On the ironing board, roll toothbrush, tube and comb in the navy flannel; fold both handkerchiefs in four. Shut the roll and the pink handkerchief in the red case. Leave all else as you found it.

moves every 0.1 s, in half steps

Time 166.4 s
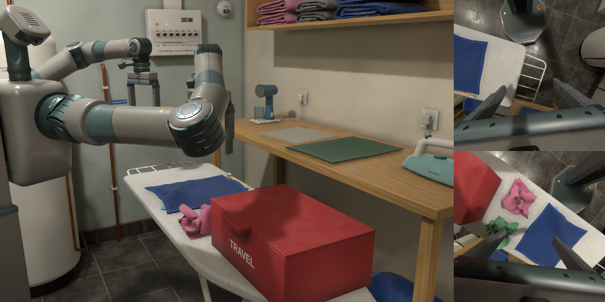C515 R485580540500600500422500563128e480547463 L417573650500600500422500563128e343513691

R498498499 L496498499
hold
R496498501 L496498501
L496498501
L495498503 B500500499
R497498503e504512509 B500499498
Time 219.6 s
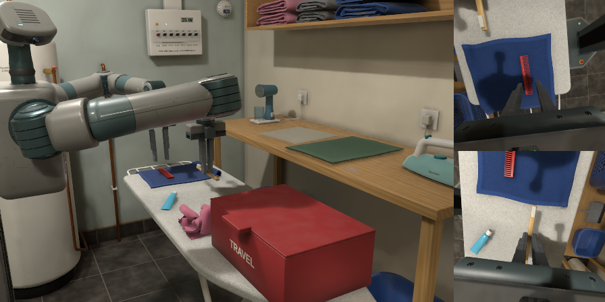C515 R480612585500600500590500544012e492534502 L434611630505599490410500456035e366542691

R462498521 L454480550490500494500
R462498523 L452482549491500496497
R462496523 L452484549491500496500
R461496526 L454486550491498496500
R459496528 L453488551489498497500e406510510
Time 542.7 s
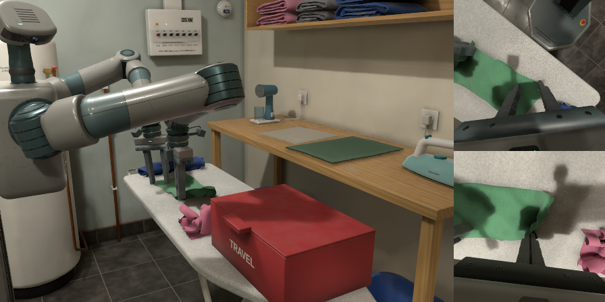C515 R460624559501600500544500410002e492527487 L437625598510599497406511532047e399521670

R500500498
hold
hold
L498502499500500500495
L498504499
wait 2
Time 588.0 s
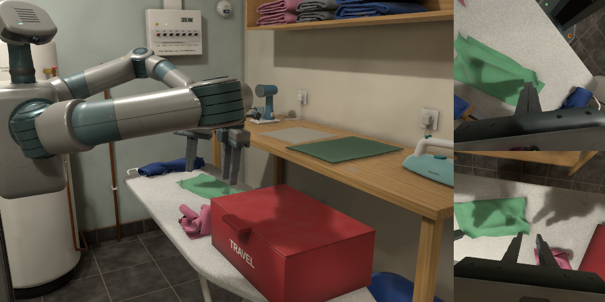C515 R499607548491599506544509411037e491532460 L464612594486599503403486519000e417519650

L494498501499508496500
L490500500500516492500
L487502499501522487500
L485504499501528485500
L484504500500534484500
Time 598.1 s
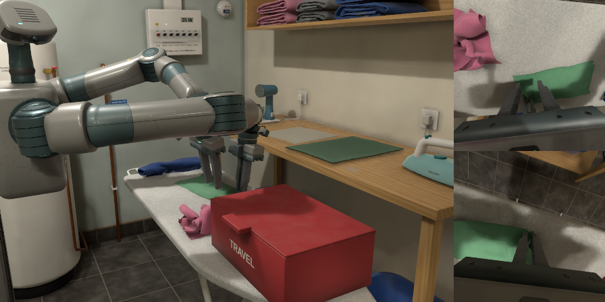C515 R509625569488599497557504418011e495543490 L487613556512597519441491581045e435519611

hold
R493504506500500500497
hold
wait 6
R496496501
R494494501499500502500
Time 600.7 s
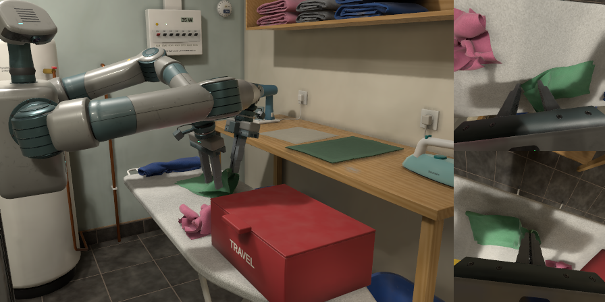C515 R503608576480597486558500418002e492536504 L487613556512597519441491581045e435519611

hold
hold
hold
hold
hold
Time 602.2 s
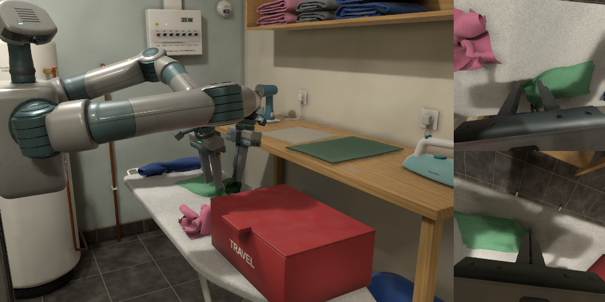C515 R506615571484598490558501419002e494539497 L487613556512597519441491581045e435519611

R505532485506502499500
R503530487506502499500
R502524491
R502516493504500499500
hold
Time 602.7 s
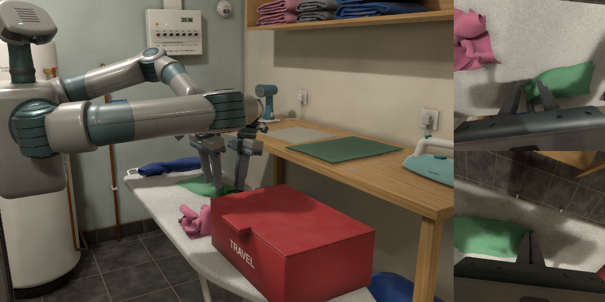C515 R507621569485599493557503418002e495542492 L487613556512597519441491581045e435519611

hold
hold
hold
R499496502 L502500501500500500496
R501494504498500500500 L507500504498500499500
R506490507 L512504507497500497496
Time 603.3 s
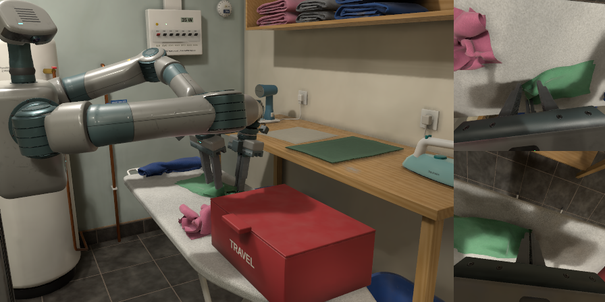C515 R507622568485599494558504418002e495542492 L487613557512597519442491581041e435520611

R509486510497500503500 L519508510497500495500
R513486513497500503500 L523514511496500493496
R516486515497500505500 L526518512496500493500
R520490516497500505500 L526522514494500493496
R521492518497500505500 L526524514494502493500
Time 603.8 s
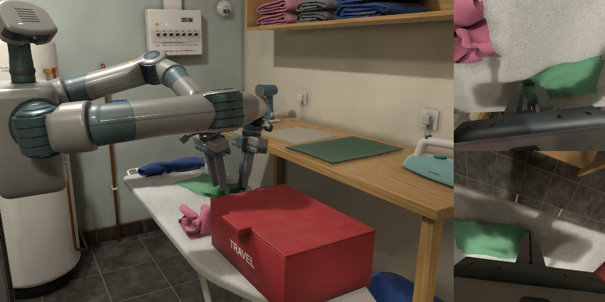C515 R511620571482598492558504418002e494542497 L492616558516597517441496581030e435522613

R518494516497500503500 L527526516494502493496
R513496513497500503500 L525526517496502493500
R508498508 L522524515497500495496
R505500505 L520520514
L514514509500500498496
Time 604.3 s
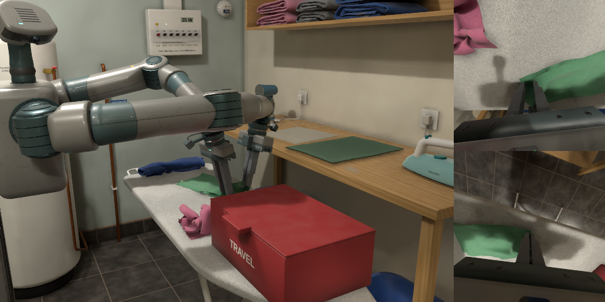C515 R514619573480597490557504418002e493543502 L498621561520597514442500581022e436527616

L510510508
L505506505500500500496
R498498500
L499500502500500500496
hold
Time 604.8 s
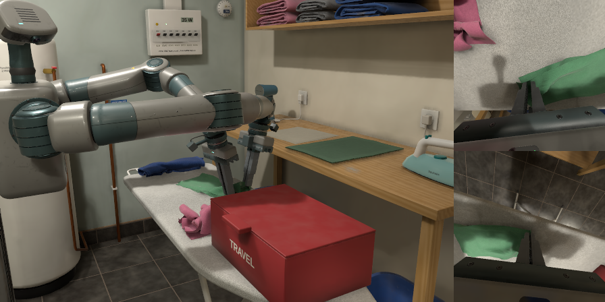C515 R514619573480597490557503418002e493543502 L499623562519597514442500581010e436528616

L496496501500500500497
hold
L498496500500500500497
L498498500
L498498500500500500506
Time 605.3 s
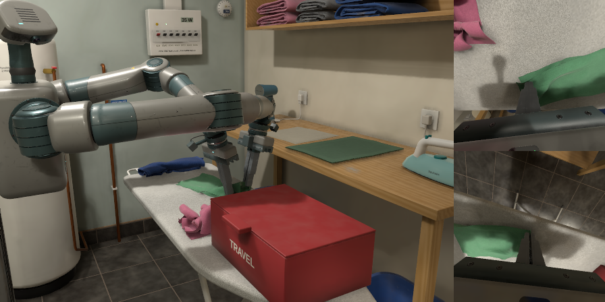C515 R514619573480597490557503418002e493543502 L499622562519597514442500581000e436528616

L496496501500500500510
L496492499500498502500
L496488499499494502510
L497484497499492504500
L498482499498490507514
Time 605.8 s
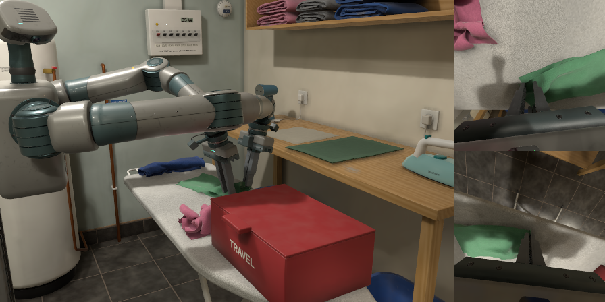C515 R514619573480597490557503418002e493543502 L499621562518597514440499580020e436528615

L496480499498488507500
L494480499496484509515
L494482499495484512500
R496498501 L492484500495486514509
L492490502493492514500
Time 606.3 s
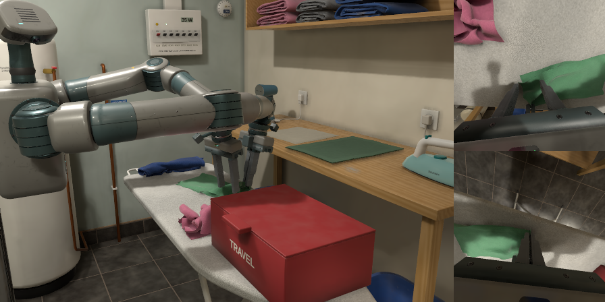C515 R514619573480597490557503418002e493543502 L499618562510599513433497574058e437528614

L492496502493496514500
L492502502494498510500
L494508501
L494514501
L496516501
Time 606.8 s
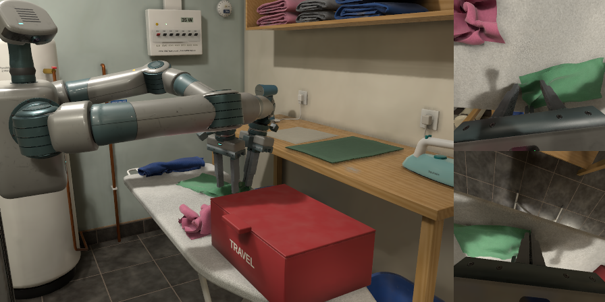C515 R514620573480597490557503418002e493543502 L498618562503599510431495573058e437531614

L498518500
L498518500
L498516500
L496514501
L496512501
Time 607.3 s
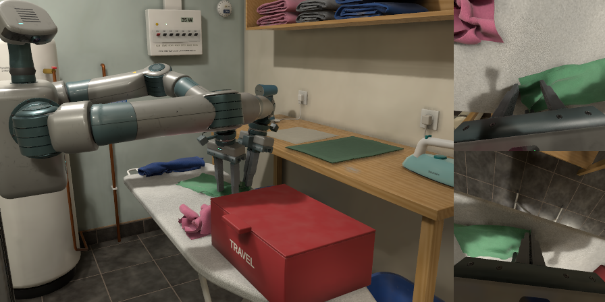C515 R514620573480597490557503418002e493543502 L498623562503599510431495573058e438533614

L496510501
hold
hold
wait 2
L498500500
L498502500
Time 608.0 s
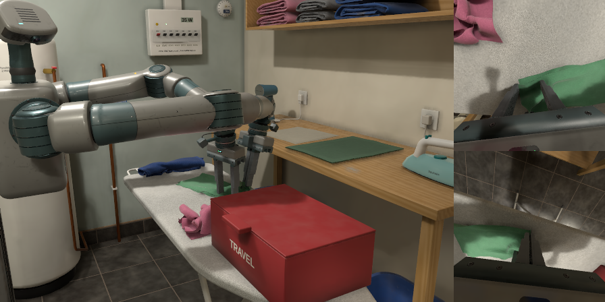C515 R514620573480597490557503418002e493543502 L498624562503599510431495573058e438534614

L498504500
L498504500
L497506503
L497506503
hold
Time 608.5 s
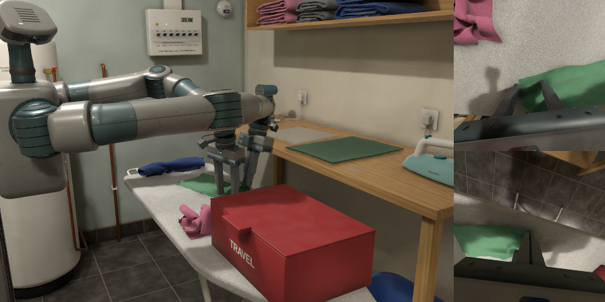C515 R514619573480597490557503418002e493543502 L498625562503599510431495573058e438535614

hold
L497504503500500502496
hold
L495504505502500501496
L493504506
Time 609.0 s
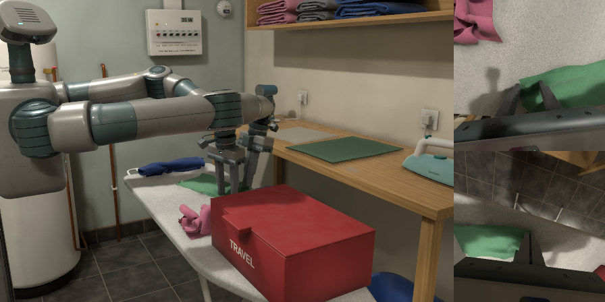C515 R514620573480597490557503418002e493543503 L498625562503600509432496573051e438535614

L491504506502500500496
L492504508
L492504508500500502496
L492504508
L492504508502500501496
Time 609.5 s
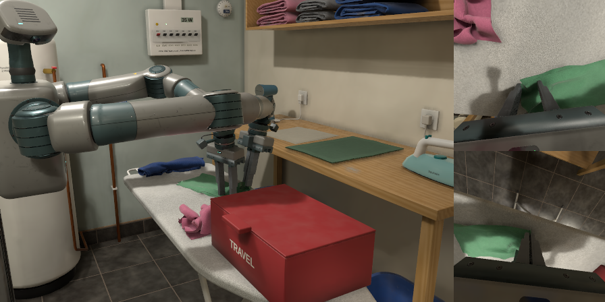C515 R514620573480597490557503418002e493543503 L498625562504600509432496573044e438535615

L492504508
L492504508502500501496
L492504508
L492504508500500502496
L492504508
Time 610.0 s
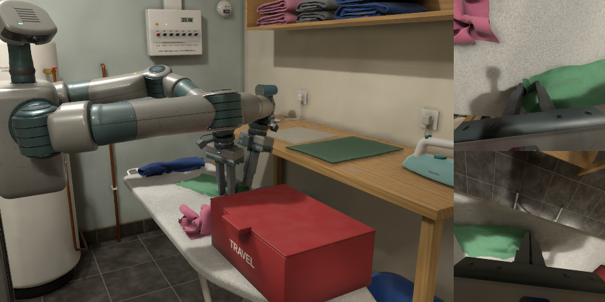C515 R514619573480597490557503418002e493543503 L497625563503600509432496573033e437534616

L492504508500500502496
L492504508
L491504506502500501496
L491504506
L491504506502500500496
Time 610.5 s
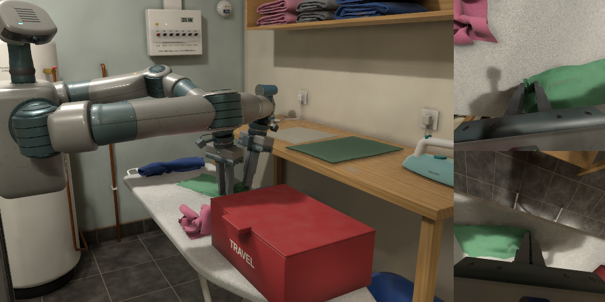C515 R514620573480597490557503418002e493543503 L496625564503600509432495573026e437534616

hold
L493504506500498500496
hold
L495506503500500502496
hold
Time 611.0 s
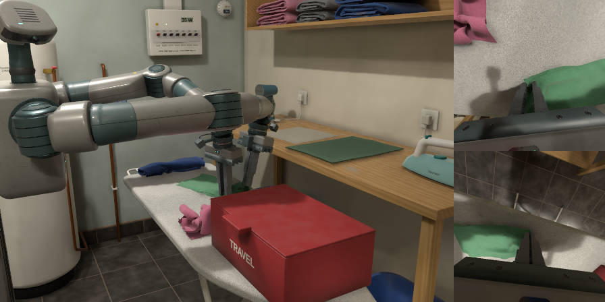C515 R514619573480597490557503418002e493543503 L496625564503600509431496573016e437534617

L496504501500500502496
hold
L496504501500500500496
hold
hold
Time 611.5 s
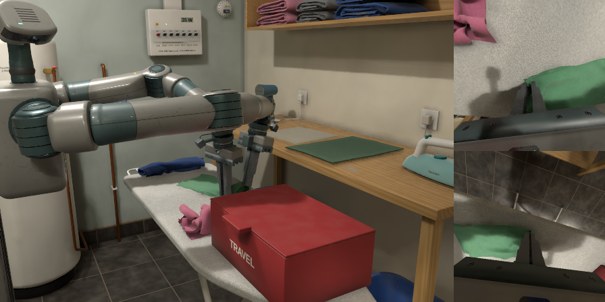C515 R514619573480597490557503418002e493543503 L496625564503600509431495573012e437534617

hold
R496496501 L496500501500500500497
R494494501 L494496501
R492490500501500498500 L494488501500500498500
R490488500501500496500 L492480502499500496500
R486484501 L488470503499502494500
R484482500499500494500 L484466504499506494500
